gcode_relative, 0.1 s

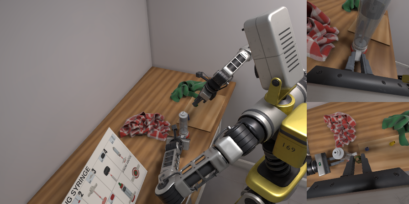R 432 5 190, 51 21 -83, 38 -93 0, 20. L 416 129 25, 45 -72 -53, -85 -53 0, 17. Base. Camera -256 816 1036, 62 -48 -62, -66 -75 -8

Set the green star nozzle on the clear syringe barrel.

T1 G91 G1 X-4.8 Y17.2 Z6.6 A-0.1 B0.0 C2.5 S15.4
T2 G91 G1 X0.0 Y0.0 Z0.0 A0.0 B0.0 C0.0 S0.0
